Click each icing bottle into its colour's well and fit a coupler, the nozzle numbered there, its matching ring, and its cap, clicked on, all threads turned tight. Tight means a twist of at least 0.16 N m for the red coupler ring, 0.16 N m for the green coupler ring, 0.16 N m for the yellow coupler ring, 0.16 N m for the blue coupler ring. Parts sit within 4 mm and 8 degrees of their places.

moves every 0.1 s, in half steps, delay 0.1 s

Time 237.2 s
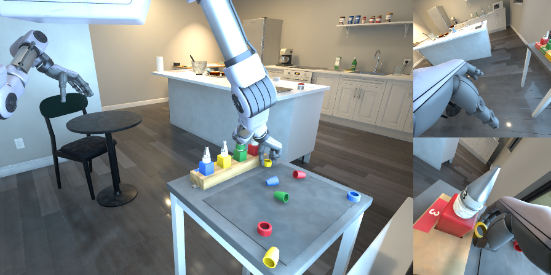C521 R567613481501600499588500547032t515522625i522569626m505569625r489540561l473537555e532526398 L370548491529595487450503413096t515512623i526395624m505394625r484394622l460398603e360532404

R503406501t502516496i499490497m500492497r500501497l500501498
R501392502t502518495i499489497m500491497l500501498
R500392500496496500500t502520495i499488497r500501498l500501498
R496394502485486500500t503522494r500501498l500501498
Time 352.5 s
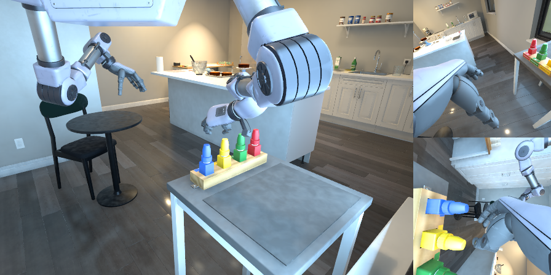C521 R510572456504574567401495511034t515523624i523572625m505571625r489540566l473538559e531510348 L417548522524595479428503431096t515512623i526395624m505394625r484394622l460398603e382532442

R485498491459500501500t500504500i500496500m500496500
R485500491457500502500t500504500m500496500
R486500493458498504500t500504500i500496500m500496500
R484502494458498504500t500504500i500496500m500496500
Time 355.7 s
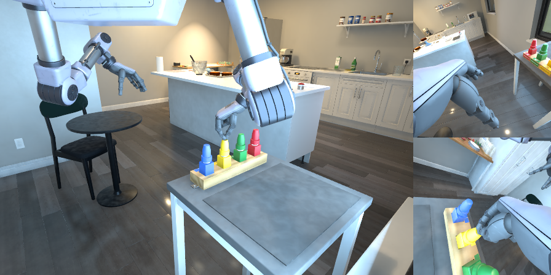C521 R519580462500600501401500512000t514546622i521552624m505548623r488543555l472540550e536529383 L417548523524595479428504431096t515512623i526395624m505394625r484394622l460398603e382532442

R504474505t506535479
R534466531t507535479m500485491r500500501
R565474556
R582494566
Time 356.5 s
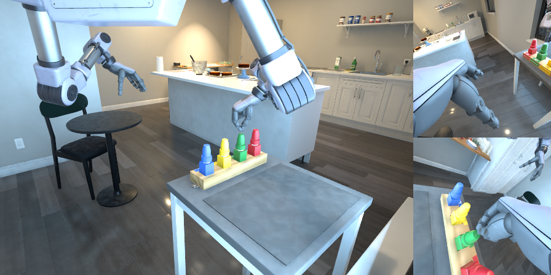C521 R537577477500600500401500512000t514546623i521552624m505547623r488543556l472540550e552525398 L417548523524595479428504431096t515512623i526395624m505394625r484394622l460398603e382532442

R499528494t504525486i499489495m500491495r500501498l500501499
R499524494t503517491i499493497m500495497l500501498
R499528492t505528483i499487494m500489494l500500499
R499532492t506534478i499483492m500485491r500500501l500500501
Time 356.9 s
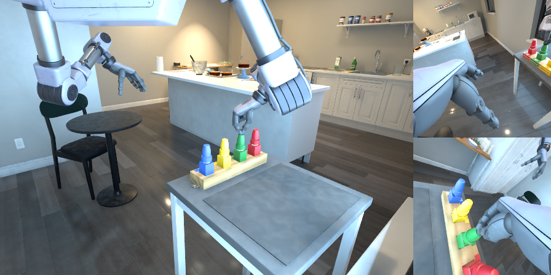C521 R537580476500600500401500511000t514546623i521552624m505549623r488544554l472541549e550525397 L417548523524595479428504431096t515512623i526395624m505394625r484394622l460398603e382532442

R499528492
R498502496t506535479
R504474505l500499501
R534466531t507536479i499482492r500499500
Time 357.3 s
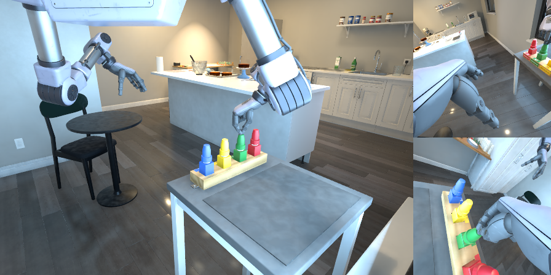C521 R537579476500600500401500512000t514546622i521552624m505548623r488544555l472541550e552525398 L417548522524595479428503431096t515512623i526395624m505394625r484394622l460398603e382533442

R567472556m500485490
R582492566t507535478
R578506561t507536478i499481491
R550518539
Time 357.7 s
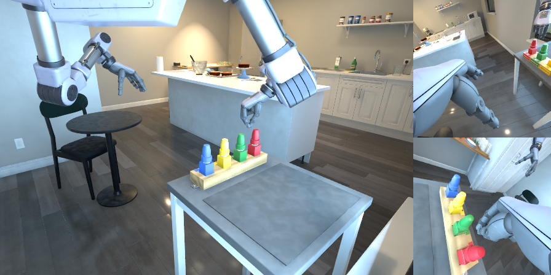C521 R551575487500600500401500512000t514547623i521552625m505548623r488543555l472540551e558521412 L417548522524595479428503431096t515512623i526395624m505394625r484394622l460398603e382532442

R516524512
R498530496t507535477i499482490m500485491
R498528495t505529483i499486493m500489494r500501499l500501498
R498524495t503521488i499491495m500493496r500501498
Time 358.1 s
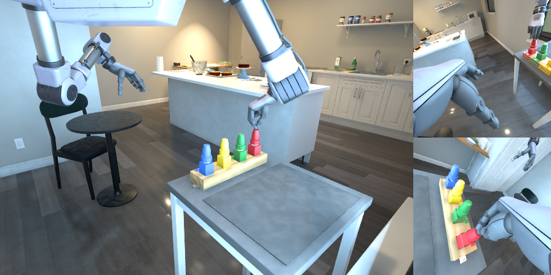C521 R555579490500600500401500512000t514547623i521552624m505548623r488543555l472540551e556522415 L417548522524595479428504431096t515512623i526395624m505394625r484394622l460398603e382532442

R496530491t506532479i499485492m500487492r500501499l500501499
R498532490t506535478i499483492m500485491
R498528490r500500501l500500501
R498502496l500499501
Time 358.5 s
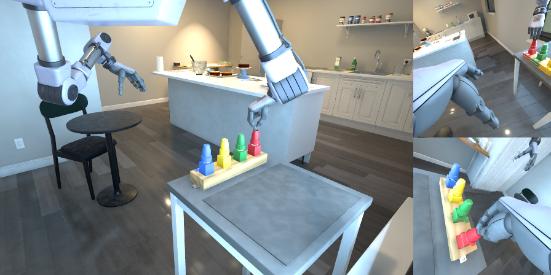C521 R555580490500600500401500511000t514547622i521553624m505548623r488544554l472541549e556522414 L417548523524595479428504431096t515512623i526395624m505394625r484394622l460398603e382532442

R500476500m500485490
R501470502t507535479i498481491m500484490
R502480504
hold
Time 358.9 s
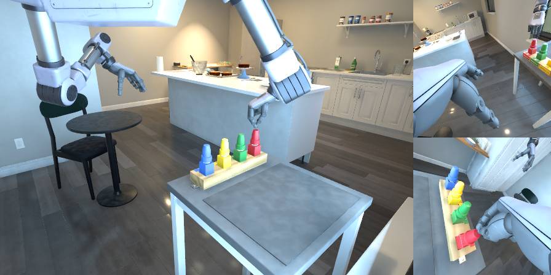C521 R555576490500600500401500512000t514548622i521553625m505548624r488544555l472540550e558521414 L417548523524595479428504431096t515512623i526395624m505394625r484394622l460398603e382532442

hold
Rt507533479m500485490r500499501
Rt504521488i499490495m500494495r500498503l500499502
Rt501493499i501508500m500513501r500497506l501497505
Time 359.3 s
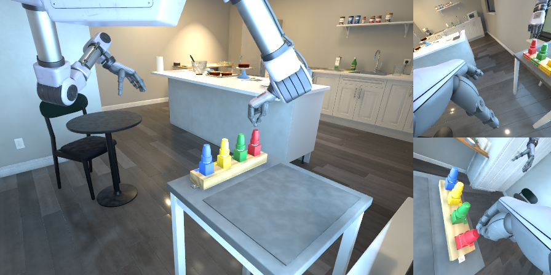C521 R555576490500600500401500512000t514548623i521553625m505548624r488543556l472540551e558521414 L417548523524595479428503431096t515512623i526395624m505394625r484394622l460398603e382532442

Rt500472501i502521501m500524502r500499506l500498505
Rt500470502i502521502m500525503r500498507l500499505
Rt500476502i501515501r500499506l500500505
hold
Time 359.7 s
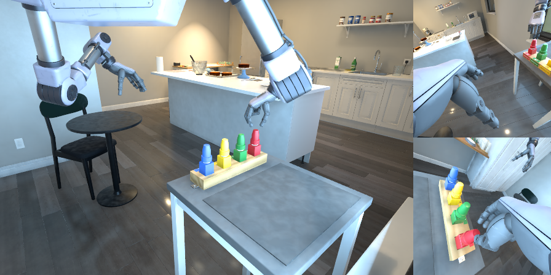C521 R555576490500600500401500512038t515521624i523574626m505574626r489540564l473538557e558521414 L417548523524595479428503431096t515512623i526395624m505394625r484394622l460398603e382532442

Rt500498500
Ri500500499
hold
R500502500500502500500t500501500i500499499m500499499
R500508500500516500500i500499500
R498516501500534500500
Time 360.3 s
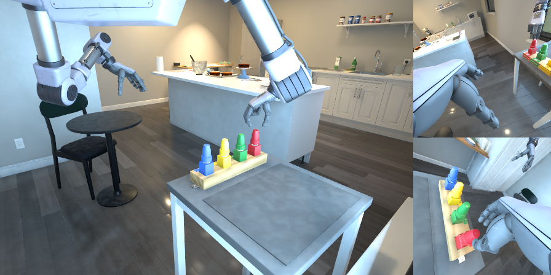C521 R555576490500600500401500513041t515519624i523575625m505575626r489540566l473538559e558521413 L417548523524595479428503431096t515512623i526395624m505394625r484394622l460398603e382532442

R497524499500556500500
R498528501500572500500
R499530498502578499500
R500530500502576499500
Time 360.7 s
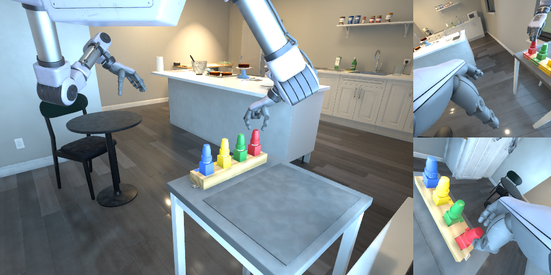C521 R554581491500600499415501553040t515519624i523574625m505574625r489540566l473538559e558521401 L417548523524595479428503431096t515512623i526395624m505394625r484394622l460398603e382532442

R497530499503552501500
R498530501503530501500
R500520500
hold
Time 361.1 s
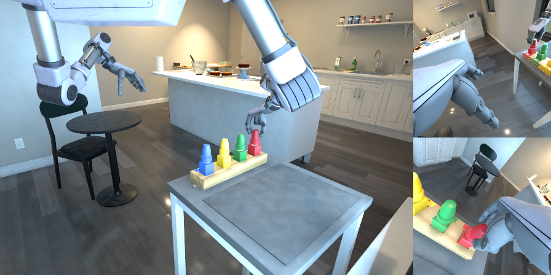C521 R554587490500600500438500578040t515519624i523574625m505574625r489540566l473538559e554523396 L417548523524595479428503431096t515512623i526395624m505394625r484394622l460398603e382532442

hold
hold
Rt500501500i500499500m500499500
Rt500504500i500496500m500495500
Ri500496500
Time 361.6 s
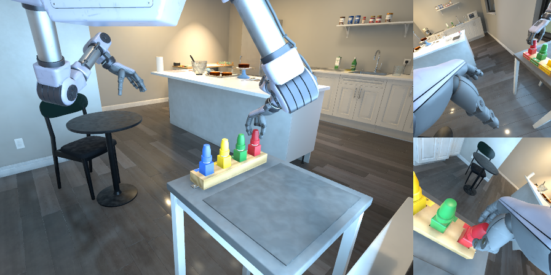C521 R554588490500600500438500578039t515520624i523574625m505574625r489540566l473538559e554523396 L417548523524595479428503431096t515512623i526395624m505394625r484394622l460398603e382532442

Rt500504500i500496500m500495500
Rt500504500i500496500m500495500
Ri500496500m500495500
Rt500504500i500496500m500501500
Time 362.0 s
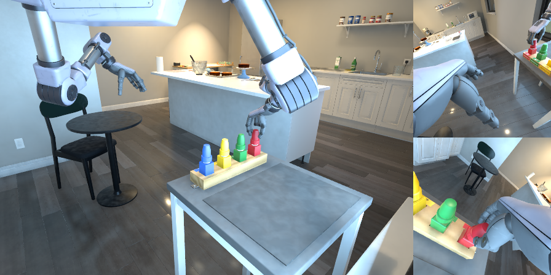C521 R554588490500600500438500578029t515525624i522569625m505568626r489540566l473538559e554523396 L417548523524595479428503431096t515512623i526395624m505394625r484394622l460398603e382532442

Rt500504500i500495500m500501500
Rt500501500i500501500
Rt500502499i500498499m500496499r500500499l500500499
Rr500500498l500500498
R500498500i500496499m500496499r500500497
R500494500t500502500l500500498
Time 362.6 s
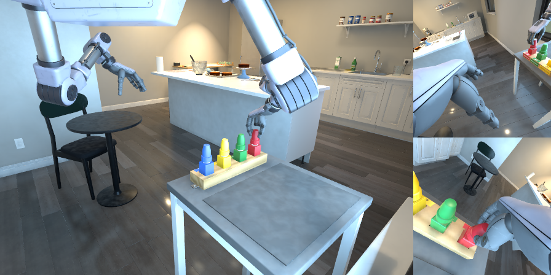C521 R554588490500600500438500578026t515527624i522567625m505568625r489540565l473538558e554523396 L417548523524595479428503431096t515512623i526395624m505394625r484394622l460398603e382532442

R502492499i500497500r500501498
R502492499i500498500
hold
hold
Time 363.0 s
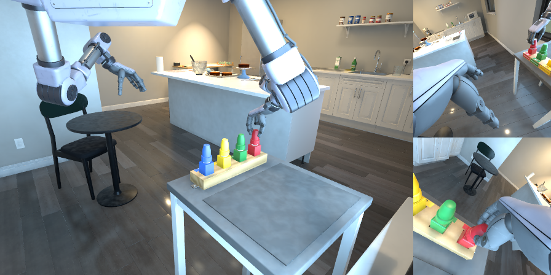C521 R554586491500600500438500578025t515527624i522567625m505567625r489541562l473538557e554523396 L417548523524595479428503431096t515512623i526395624m505394625r484394622l460398603e382532442

hold
Ri500499500m500499500
Rt500499500i500500501m500499500
Ri500501500m500501500
hold
Rt500498500i500501499m500502500
Ri500502500
Rt500495500i501505500m500505500
Rt500494500i501506500m500505500r500500502l500500501
Rr500499503l500500502
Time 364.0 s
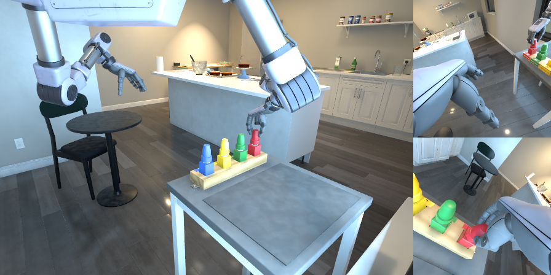C521 R554586490500600500438500578033t515524624i523571625m505572626r489541562l473538557e555523395 L417548523524595479428503431096t515512623i526395624m505394625r484394622l460398603e382532442

hold
Rl500500502
Rr500500501
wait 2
R494500496
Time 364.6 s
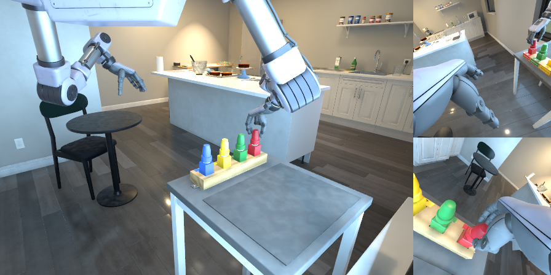C521 R554586490500600500438500578040t515520624i523574625m505574626r489540566l473538559e555523396 L417548523524595479428503431096t515512623i526395624m505394625r484394622l460398603e382532442

R483500486
R466504474
R452506462
R446506458
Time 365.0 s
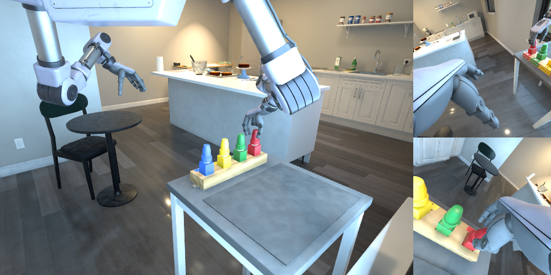C521 R548587486500600500438500578040t515520624i523574625m505574626r489540566l473538559e551524390 L417548523524595479428503431096t515512623i526395624m505394625r484394622l460398603e382532442

R445504457
R452504462
R463504471
R477502482
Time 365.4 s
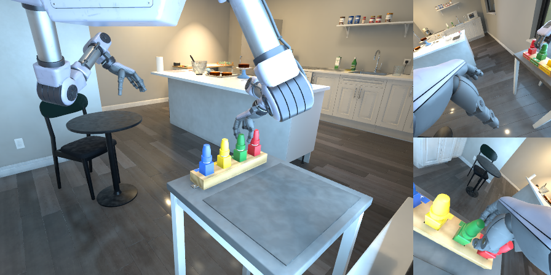C521 R538588478500600500438500578040t515520624i523574625m505574626r489540566l473538559e544525381 L417548522524595479428503431096t515512623i526395624m505394625r484394622l460398603e382532442

hold
R499500498
hold
hold
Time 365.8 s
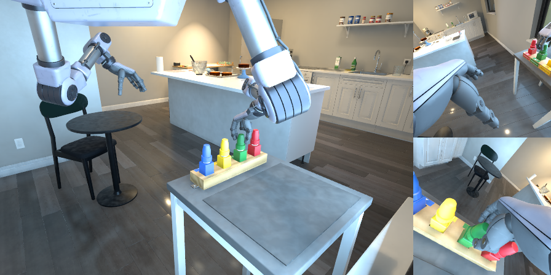C521 R537588476500600500438500578040t515520624i523574625m505574626r489540566l473538559e543525380 L417548523524595479428503431096t515512623i526395624m505394625r484394622l460398603e382532442

hold
hold
R501500502
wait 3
Rt500503500i500497500m500496499
Rt500505500i500495500m500494499
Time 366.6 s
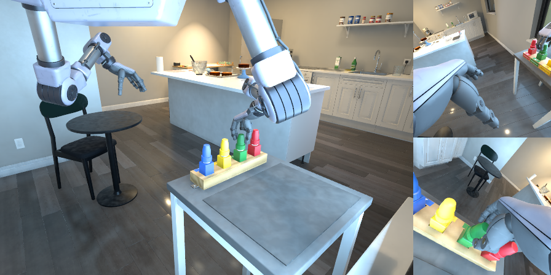C521 R537588477500600500438500578040t515520624i523574625m505574626r489540566l473538559e543525381 L417548523524595479428503431096t515512623i526395624m505394625r484394622l460398603e382532442

hold
Rt500504500i500495500m500496500
Rt500503500i500495500m500496500
Rt500503500i500495500m500496500
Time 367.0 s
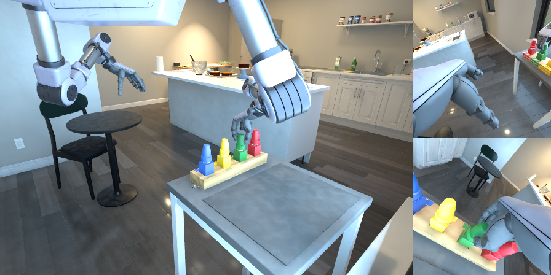C521 R537588477500600500438500578029t515525624i522569625m505568625r489540566l473538559e543525381 L417548523524595479428503431096t515512623i526395624m505394625r484394622l460398603e382532442

Rt500504500i500501500m500501500
Rt500502499i500498499m500499499r500500499
Rr500500498l500500498
R500496500t500502499i500496499m500497499r500500497
R500492500m500497500l500500498
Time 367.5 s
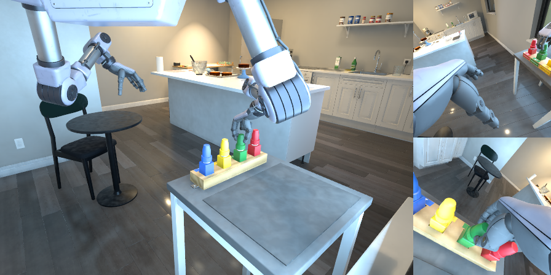C521 R537588477500600500438500578027t515526624i522568625m505567625r489540564l473538558e543525381 L417548523524595479428503431096t515512623i526395624m505394625r484394622l460398603e382532442

R502492499
R502494499
Rr500501499l500500499
hold
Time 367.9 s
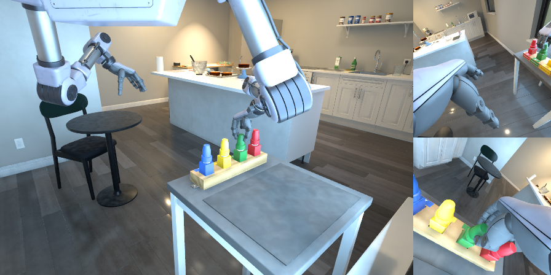C521 R537586477500600500438500578025t515527624i522567625m505567625r489541562l473538557e544525380 L417548523524595479428503431096t515512623i526395624m505394625r484394622l460398603e382532442

hold
Rt500501500i500499500m500499500
Rt500499500i500501500m500500501r500499501l500500501
Rm500501500
Ri500501500
Rt500498500i500501500m500501499
Ri500501500m500502500
Rt500495500i500505500m500505500
Rm500506500r500500501l500500501
Rt500496501i500504500r500500502
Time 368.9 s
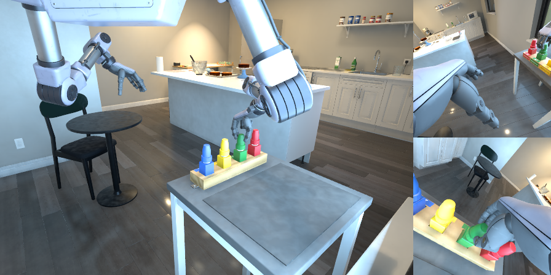C521 R537586477500600500438500578033t515523624i523571625m505571625r489540563l473538557e544525380 L417548523524595479428503431096t515512623i526395624m505394625r484394622l460398603e382532442

Ri500502500r500500502l500500502
Rr500500502
Rt500499500
R500498500
hold
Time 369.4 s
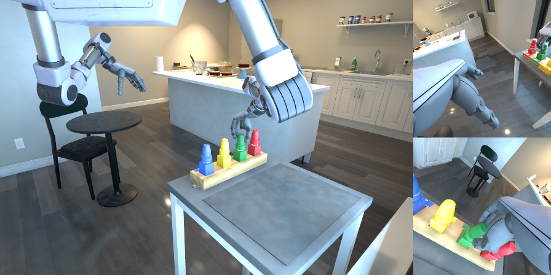C521 R537586477500600500438500578040t515520625i523574625m505574625r489540566l473538559e544525380 L417548523524595479428503431096t515512623i526395624m505394625r484394622l460398603e382532442

R493500494
R481502487
R466504474
R452504462
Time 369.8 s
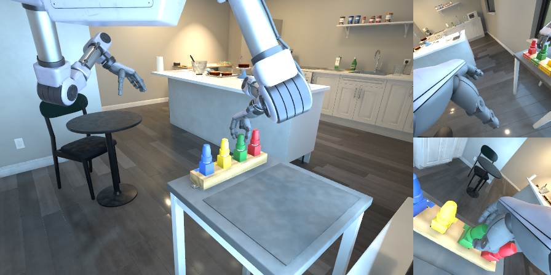C521 R534586475500600500438500578040t515519624i523574625m505574625r489540566l473538559e541525377 L417548523524595479428503431096t515512623i526395624m505394625r484394622l460398603e382532442

R445506457
R445506457
R452504462
R463502471
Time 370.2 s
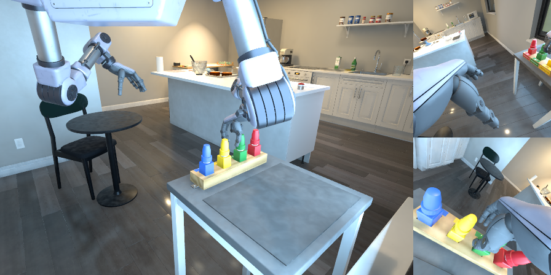C521 R523587466500600500438500578040t515519624i523574625m505574625r489540566l473538559e527526369 L417548523524595479428503431096t515512623i526395624m505394625r484394622l460398603e382532442

R477502482
hold
hold
hold
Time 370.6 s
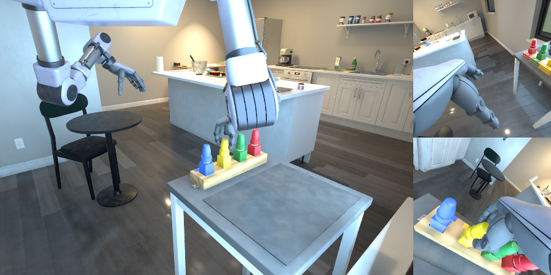C521 R519588463500600500438500578040t515519624i523574625m505574625r489540566l473538559e523526367 L417548522524595479428503431096t515512623i526395624m505394625r484394622l460398603e382532442

Rt500504500i500497500m500496500
Rt500505500i500495500m500495500
Rt500505500m500495500
Rt500505500i500495500m500495500
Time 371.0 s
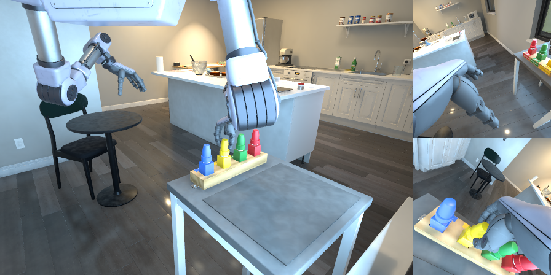C521 R519588463500600500438500578033t515523624i523571625m505570625r489540566l473538559e523526367 L417548523524595479428503431096t515512623i526395624m505394625r484394622l460398603e382532442

Rt500504500i500495500m500495500
Rt500504500i500499500m500495500
Rt500505500i500501500m500500499
Rt501503499i500497499m500498499r500500499l500500499
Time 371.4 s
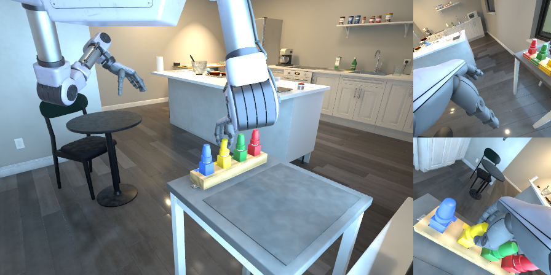C521 R519588463500600500438500578027t515527625i522569626m505567626r489540566l473538559e523526367 L417548523524595479428503431096t515512623i526395624m505394625r484394622l460398603e382532442

R500498500r500500498l500500498
R500496500
R500494500r500501498l500500498
R499492498
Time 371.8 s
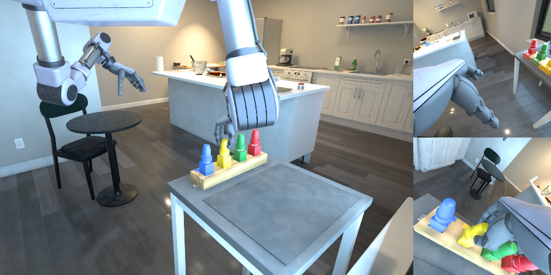C521 R519587463500600500438500578026t515527624i522568625m505567626r489540564l473538557e523526367 L417548523524595479428503431096t515512623i526395624m505394625r484394622l460398603e382532442

R499492498
hold
Rt500502500i500499500r500500499
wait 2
Rt500501500m500499500
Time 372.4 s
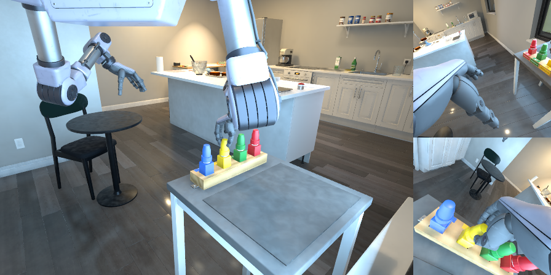C521 R519586463500600500438500578027t515526624i522568625m505568626r489541563l473538557e524526367 L417548523524595479428503431096t515512623i526395624m505394625r484394622l460398603e382532442

Rt500500499i500499500m500499500r500500501
Rt500499500i500501500m500501500
Rt500499500
Rt500498500i500502500m500502500
Ri500502500m500502500
Rt500495500i500505500m500506500
Rt500495500m500506500r500500501l500500501
Rt500495500i500504500r500499502l500500502
Rr500499502
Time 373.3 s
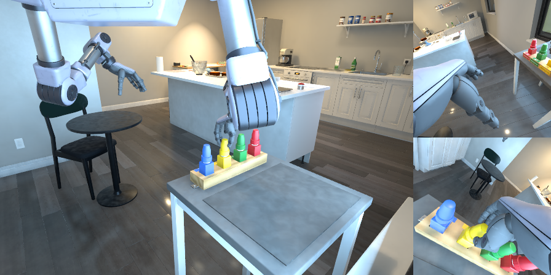C521 R519586463500600500438500578037t515522624i523573625m505574626r489541564l473538557e524526367 L417548523524595479428503431096t515512623i526395624m505394625r484394622l460398603e382532442

Rl500500502
Rr500500501
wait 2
R494500496
R483502486
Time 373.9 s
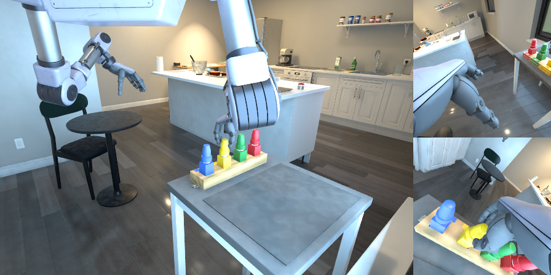C521 R519586462500600500438500578040t515520624i523574625m505575626r489540566l473538559e523526367 L417548523524595479428504431096t515512623i526395624m505394625r484394622l460398603e382532442

R466504474
R452504462
R446504458
R443506456
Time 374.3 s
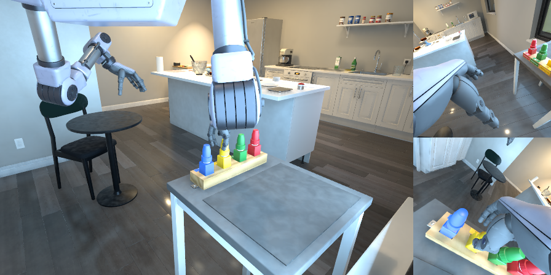C521 R510587455500600500438500578040t515520624i523574625m505575626r489540566l473538559e509524361 L417548523524595479428503431096t515512623i526395624m505394625r484394622l460398603e382532442

R452506462
R462504469
R477502482
R490500493
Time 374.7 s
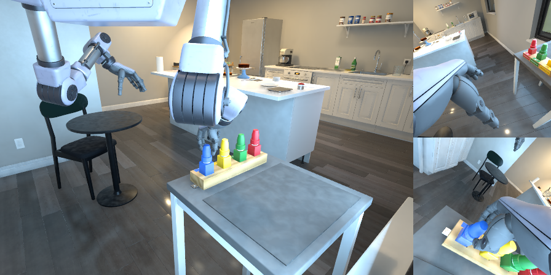C521 R502588449500600500438500578040t515520624i523574625m505575626r489540566l473538559e495520358 L417548522524595479428503431096t515512623i526395624m505394625r484394622l460398603e382532442

hold
hold
hold
Rt500503501i500497500m500496500
Rt500504501i500495500m500494500
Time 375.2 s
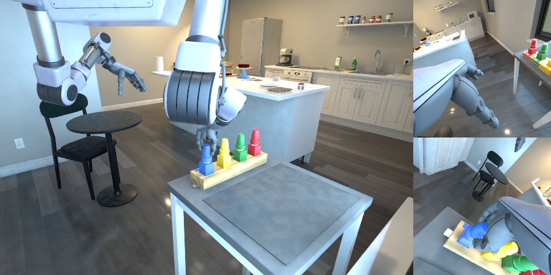C521 R501588449500600500438500578040t515520624i523574625m505575626r489540566l473538559e495520358 L417548523524595479428503431096t515512623i526395624m505394625r484394622l460398603e382532442

Rt500504500
Rt500506500i500495500m500494500
Rt500506500i500495500m500494500
Ri500495500m500494500
